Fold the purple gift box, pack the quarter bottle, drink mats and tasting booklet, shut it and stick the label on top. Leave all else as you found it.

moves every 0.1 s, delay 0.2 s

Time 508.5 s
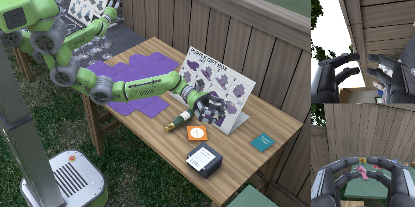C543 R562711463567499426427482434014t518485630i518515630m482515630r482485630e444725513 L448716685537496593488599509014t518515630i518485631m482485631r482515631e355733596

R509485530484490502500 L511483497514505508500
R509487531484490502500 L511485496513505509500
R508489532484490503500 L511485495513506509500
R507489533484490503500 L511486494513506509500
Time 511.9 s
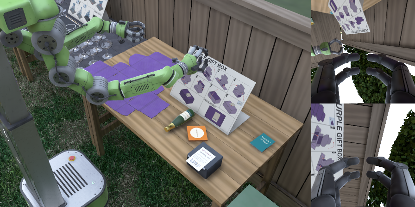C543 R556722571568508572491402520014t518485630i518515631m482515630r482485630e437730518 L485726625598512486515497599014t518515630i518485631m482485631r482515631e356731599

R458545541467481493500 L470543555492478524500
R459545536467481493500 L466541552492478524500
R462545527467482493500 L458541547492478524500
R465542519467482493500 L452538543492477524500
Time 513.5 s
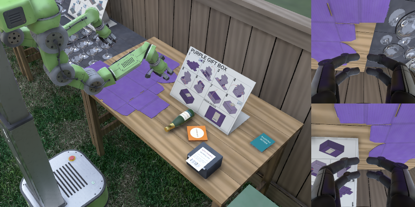C543 R513774600535586538427500568014t518485630i518515631m482515630r482485630e428730533 L431774679529591531427500568014t518515630i518485631m482485631r482515631e356723607

hold
R499500499 L500500498
hold
hold
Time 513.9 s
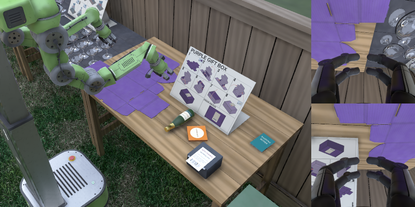C543 R513774600535586538427500568014t518485630i518515631m482515630r482485630e428730533 L431775679529591530427500568014t518515630i518485631m482485631r482515631e356723607

hold
R500501500e502503501 L499501500e501494501
R500507500e502508501 L499507500e501499501
R499516499e501512501 L499515499e501509501
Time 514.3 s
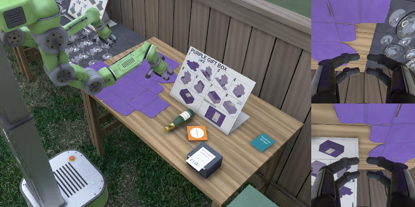C543 R513774600535586538427500568014t518485630i518515631m482515630r482485630e428730533 L431775679529591530427500568014t518515630i518485631m482485631r482515631e356723607

R499518499e500514500 L499517499e501514501
R499515499e501513501 L500515500e501514501
R499512499e501512501 L499512500e501513501
R499511499e501512501 L499511499e501512501
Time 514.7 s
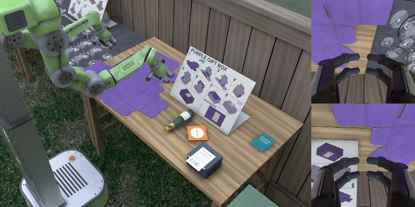C543 R513780600535586538427500568014t518485630i518515631m482515630r482485630e428735533 L431780679529591530427500568014t518515630i518485631m482485631r482515631e356725607

R499511500e501512501 L499511499e501512501
R499511500e502512501 L499511499e502512501
R499511500e501512501 L499511500e502512501
R499512499e501512501 L499512500e501512501
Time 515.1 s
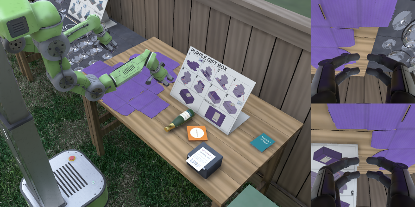C543 R513785600535586538427500568014t518485630i518515631m482515630r482485630e428740533 L431786679529591530427500568014t518515630i518485631m482485631r482515631e356731607

R499511499e501512501 L499511499e501512501
R499510499e502512501 L499511499e501512501
R499511500e502512501 L500512499e502512501
R499512500e502512501 L499512500e502512501
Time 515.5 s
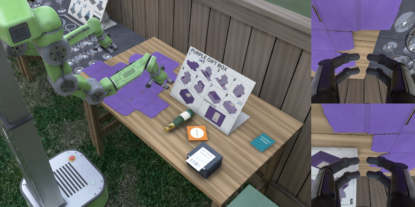C543 R513791600535586538427500568014t518485630i518515631m482515630r482485630e428746533 L431791679529591530427500568014t518515630i518485631m482485631r482515631e356736607

R499509500e502511501 L499508500e501512501
Re502509501 Le501509501
R499499499
hold
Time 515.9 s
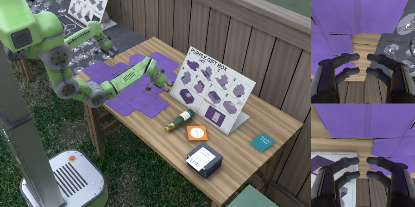C543 R513795600535586538427500568014t518485630i518515631m482515630r482485630e428751533 L431796679529591530427500568014t518515630i518485631m482485631r482515631e356741607

hold
hold
R501520500 L500521499501500500500
R502538500 L501540500
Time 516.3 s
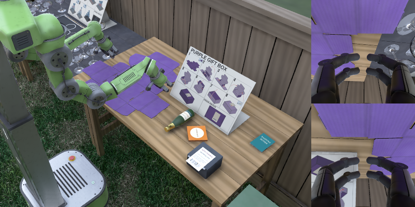C543 R513795600535586538427500568014t518485630i518515631m482515630r482485630e428752533 L431796679529591530427500568014t518515630i518485631m482485631r482515631e356742607

R501535500 L501537499
R499522499 L499522498
R496512496 L494510495
R493506492 L490505490
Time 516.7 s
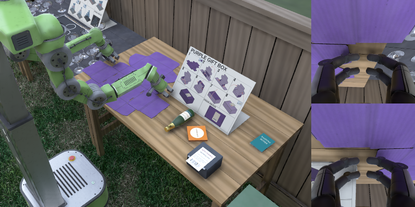C543 R514807600535586538427500568014t518485630i518515631m482515630r482485630e428753533 L431808679528591531427500568014t518515630i518485631m482485631r482515631e357745607

R488505488t500499501 L486505486
R485505485 L485505484t500501501
R483505483t500499502 L483504483t500501502
R483505482i500502502 L482504481i500498502
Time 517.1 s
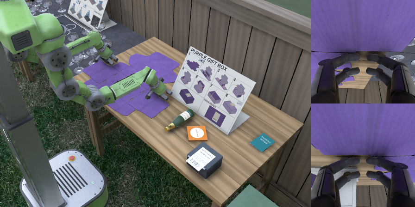C543 R512809598535585538427500568012t518486629i518514629m482515630r482485630e426755531 L429809676529590532427500568012t518514629i518486629m482485631r482515631e354746604

R482505482 L481504481
R483505483t500498502 L482505482t500502502i500498502
R488505488i500502502 L488505488t500502502i500498502
L494505494
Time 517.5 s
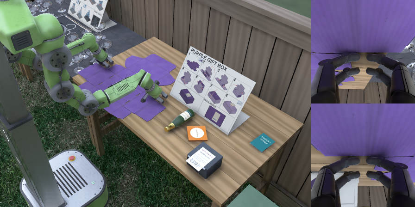C543 R506809591536585538427500568012t518486630i518514630m482515630r482485630e419757526 L422809669529590532427500568012t518514630i518486630m482485631r482515631e347748598

Rt500497502i500502502 Li500497502
Lt500502502
R498503499499499500500t500494502i500506502m500503500r500497500 L499503499t500506503i500494503m500497500r500503500
R494489499498497499500t500487504i500513502m500509500r500491500 L501494500t500513504i500487502m500492500r500508500
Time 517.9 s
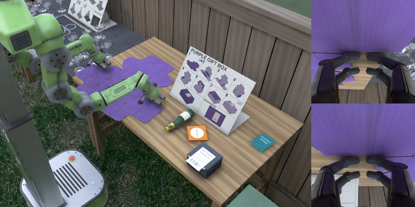C543 R503809589535585538427500568013t518486630i518514630m482515630r482485630e416758524 L420809666529590531427500568012t518514630i518486630m482485631r482515631e344748596

R487475498497494496500t500481503i500519502m500512500r500488500 L504484502499499500500t500521502i500479502m500486500r500514500
R472475496495487492500t500489501i500512500 L507477504497498498500t500519501i500482500m500487500r500513500
R455488491492480488500t500498499i500504499 L509477504494497497500t500507499i500492499
R447495489491476486500t500503498i500498499m500502500r500498500 L513481505491495496500t500499500i500500499
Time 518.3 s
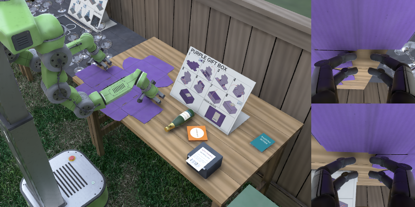C543 R501804588536586537424503565035t518474633i518525632m482522631r482478631e414757523 L421807667528591531426500568035t518526633i518475632m482478631r482522631e345747596

R446497489490476487500t500503498 L517484506489493494500i500503499m500498500r500502500
R447499489490476487500 L519486507488492494500t500497498
R448500489490476486500t500501499 L519487508488492494500
R447499488490476486500 L520487507488492494500
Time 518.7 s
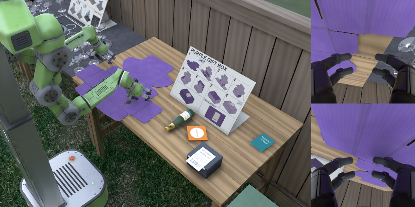C543 R480800584540584538410526536040t518472631i518528631m482527631r482473631e397758511 L426798669532592522422513561049t518533633i518468631m482470631r482530631e350743602

R446498488490476487500 L519487506488493494500
R446498488490476487500 L519487507488493494500
R446498488490475486500 L519487507488492494500
R446499488490475486500 L520487507488492494500
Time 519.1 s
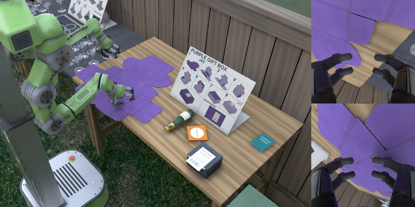C543 R458800579543581540412547499039t518473630i518528631m482527631r482473631e385754492 L435793672539592510417530548046t518531631i518469631m482469631r482531631e357739610

R447499489491476487500e540486452 L519488506488492494500
R450499489491477488500e558490465 L518488506489493494500
R453499490491479489500e571494483 L517489506490493494500
R467499493494485492500e555497498 L512492504493495496500e507488510
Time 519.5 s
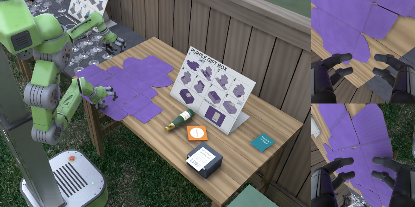C543 R436799574544578544430561462039t518473630i518528631m482527631r482473631e394747471 L444788675546589498416544531046t518531631i518469631m482469631r482531631e363734619

R485499497498493496500e525500502 L504497501e503492504
L499498500e500498501
Le500501500
hold
